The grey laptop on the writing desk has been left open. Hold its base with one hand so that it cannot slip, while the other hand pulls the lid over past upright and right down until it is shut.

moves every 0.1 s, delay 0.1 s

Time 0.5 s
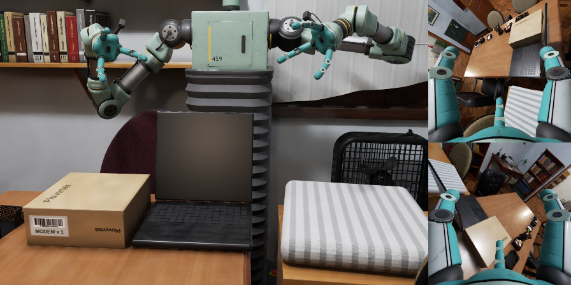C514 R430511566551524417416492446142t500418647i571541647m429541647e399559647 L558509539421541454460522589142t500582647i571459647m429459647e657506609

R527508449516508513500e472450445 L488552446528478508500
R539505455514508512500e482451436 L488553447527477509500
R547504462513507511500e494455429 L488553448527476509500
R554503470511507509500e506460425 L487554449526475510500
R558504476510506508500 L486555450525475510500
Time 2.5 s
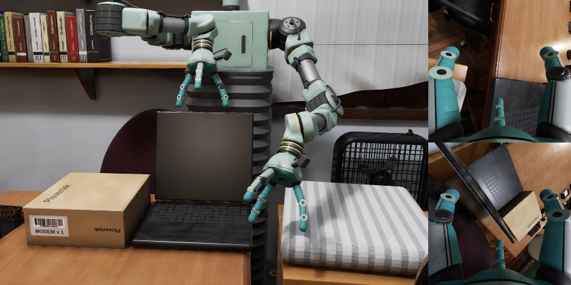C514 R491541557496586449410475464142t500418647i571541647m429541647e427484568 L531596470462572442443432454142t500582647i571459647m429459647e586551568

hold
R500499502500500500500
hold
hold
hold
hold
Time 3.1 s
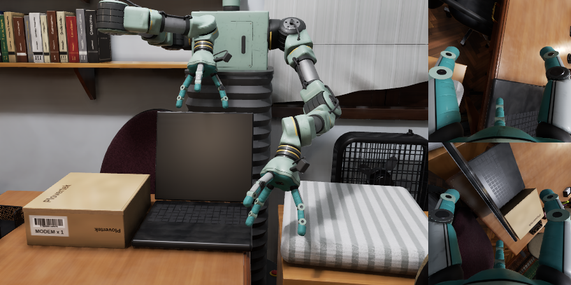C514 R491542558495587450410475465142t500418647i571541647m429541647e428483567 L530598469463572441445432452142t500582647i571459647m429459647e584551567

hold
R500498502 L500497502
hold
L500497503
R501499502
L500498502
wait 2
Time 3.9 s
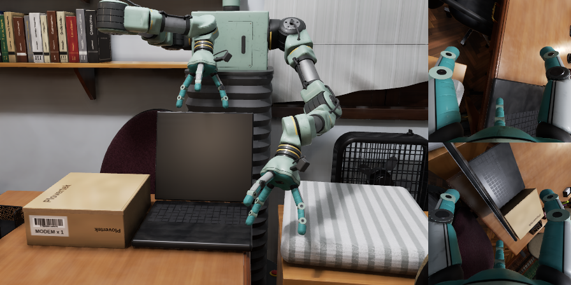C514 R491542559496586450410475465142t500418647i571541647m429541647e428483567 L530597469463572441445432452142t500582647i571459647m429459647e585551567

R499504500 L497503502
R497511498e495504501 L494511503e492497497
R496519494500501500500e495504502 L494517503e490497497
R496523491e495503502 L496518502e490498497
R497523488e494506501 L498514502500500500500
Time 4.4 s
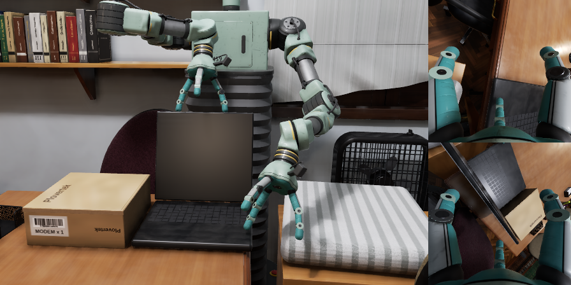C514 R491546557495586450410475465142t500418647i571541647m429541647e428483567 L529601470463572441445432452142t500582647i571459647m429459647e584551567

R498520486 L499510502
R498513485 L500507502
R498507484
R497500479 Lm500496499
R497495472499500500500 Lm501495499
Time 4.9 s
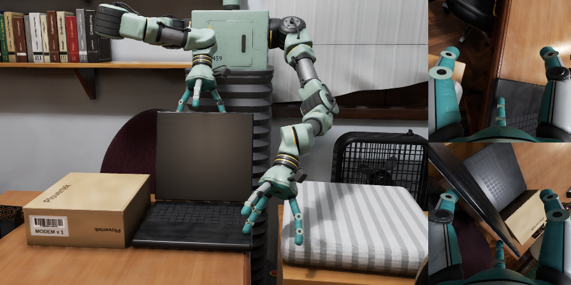C514 R490552551495586450410475465142t500418647i571541647m429541647e426486568 L529604470462572442445432451142t500582647i571459647m429463647e582550567

R496492460498500500500 Lm501494499
R495491447497500500500 Lm501493499
R494495437496500500500
R493500433496500500500 Lm500493499
R493507433496500500500t500502501 Lm499492499
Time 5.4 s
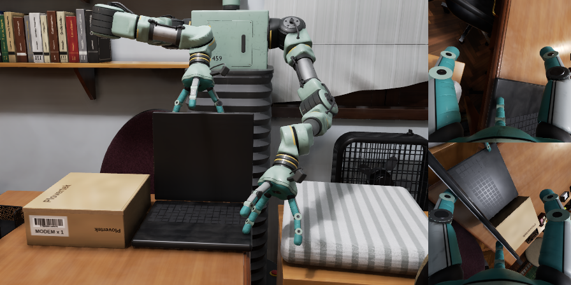C514 R488550533495585448410474466142t500417646i571541647m428541646e423486569 L529604470462572442445432451142t500582647i571459647m430462647e582550567

R493513435496500500500 L500505502
R493519437496500500500m502501501 Lm499492499
R493525440496500500500
R493531443496500501500 Lm499492498
R494536447t500502501 Lm499491497
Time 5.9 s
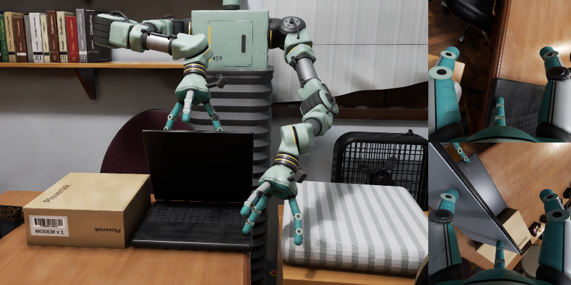C514 R486557507495583445410473467142t500418647i571541647m429541647e425492568 L529603470462572442445432451142t500582647i571459647m429461648e582550566

R495541451497500501500
R495546456497500500500m501500500e523543496
R495546463497500500500t500502500 Lm499490497
R496543471497500500500
R497532480m499500500 L501500502
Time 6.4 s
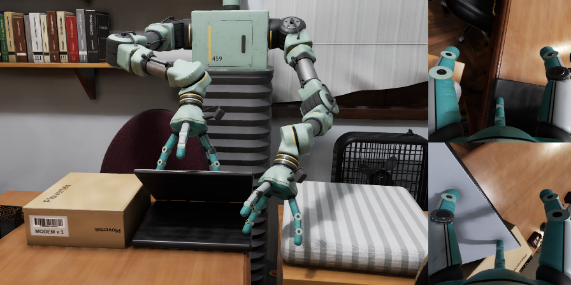C514 R484574488494582443410471468142t500419647i571541647m430541647e434507566 L529603470462572442446432451142t500582647i571459647m430460647e582550567

Rt500501500m499500499 L502491502m498490497
Re506503499 L511488501m498490497
L524491501
Rt500500501m499500500 L527501500m500502501
L520514501m501507502
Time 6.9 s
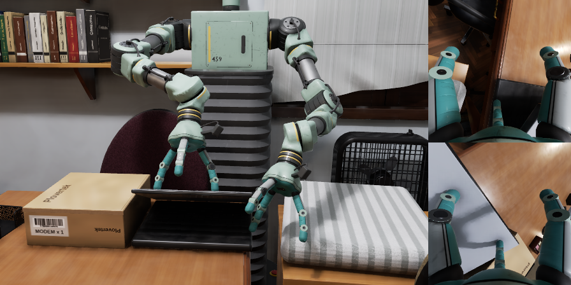C514 R483581484494581442410471468142t500419646i571541647m430541646e437512565 L531601469463572442445432451142t500582647i571459647m428451644e585550567

Rt500499500 L504517501m501507502
L489512503m501505501
R499508498 L483504503
R498520493499500500500
R499535490
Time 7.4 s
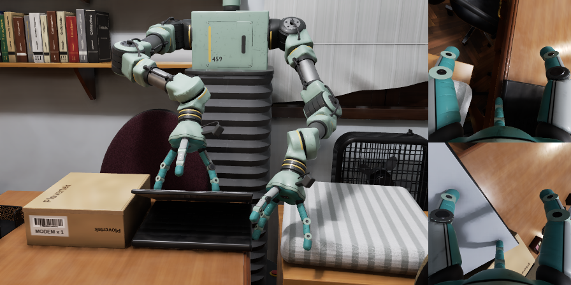C514 R484582483494581441410471468142t500418647i571541647m429541647e438512565 L534607469463572441445432452142t500582647i571459647m432457647e585551568

R498546488
R499549490499500500500 Lm495503500
R498545494 Lm494503499
R498535497
R499523500 Lm493504499
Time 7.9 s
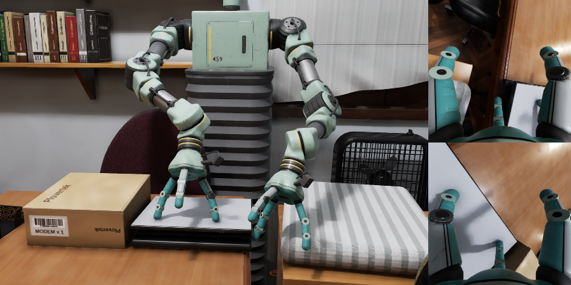C514 R483600479494580441410470468142t500418647i571541647m429541647e446524567 L533607469463572442444432452142t500582647i571459647m433456647e584551568

R499513501 Lm492504498
R499505502
Lm491505498
Lm490505497
Lm489505497
Rm500498501 Lm489506497
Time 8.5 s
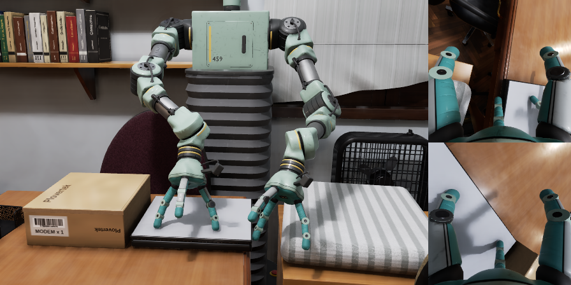C514 R483603478495580440410471468142t500418647i571541647m429542646e450528567 L533607470463572441444432452142t500582647i571459647m433457648e584551568

R498500503499500501500 L498496501m488506497
R498490503t500499499m501497500 L506494502
R498477506 L515487503m488506496
R500458513m500498500 L522471510m489505497
R502442522m499501500 L525455518
R502435531t500500501 L526443526m503498501
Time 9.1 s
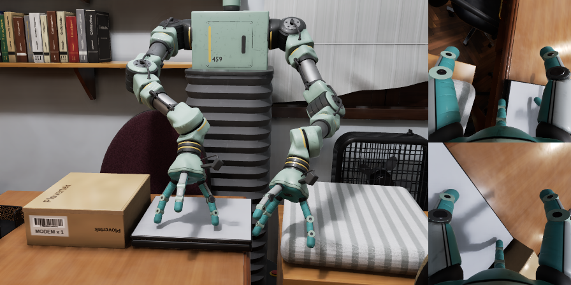C514 R483598479494580440410470469142t500418646i571541647m430540647e446524567 L537604470463572441444432452142t500582647i571459647m422463645e589551568

R503434535 L523439531m509496502
R503439536 L520440531m509496502e542484508
R502446533 L516445528e535484506
R501457527 L512456523
R500469520 L508468517
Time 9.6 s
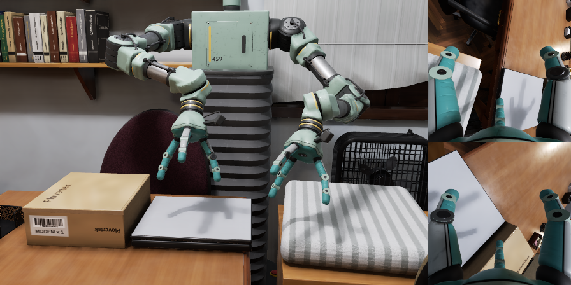C514 R485576491494579439410470469142t500418647i571541647m429541647e432506566 L546583479463572441445432452142t500582647i571459647m428460646e609546573

R500481513 L504481511
hold
hold
hold
hold
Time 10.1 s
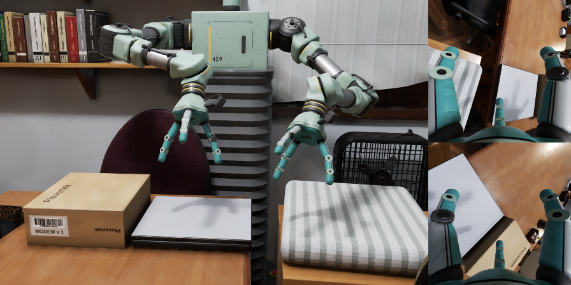C514 R485566497494580440410470469142t500418647i571541647m429541647e429500566 L548573485463572441445432452142t500582647i571459647m429459646e614543574

hold
hold
R499498501
hold
hold
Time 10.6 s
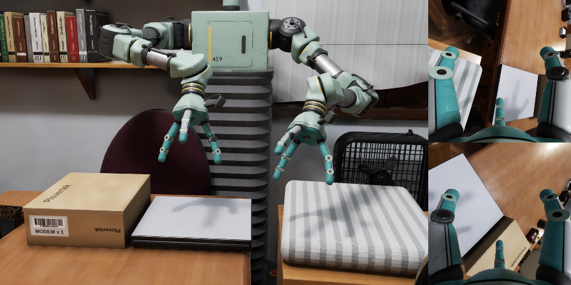C514 R485566497494580440410470469142t500418647i571541647m429541647e429500566 L548573485463572441445432452142t500582647i571459647m429459646e614543574

hold
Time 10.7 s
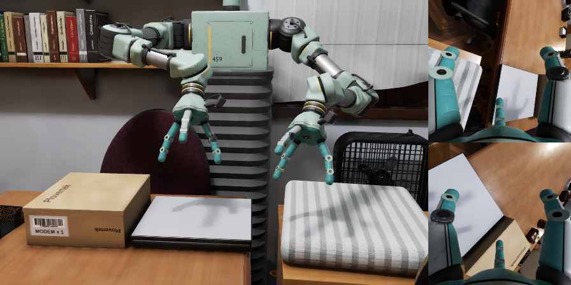C514 R485566497494580440410470469142t500418647i571541647m429541647e429500566 L548573485463572441445432452142t500582647i571459647m429459646e614543574

hold
hold
hold
hold
hold
hold
hold
hold
hold
hold
hold
hold
L500498501
done
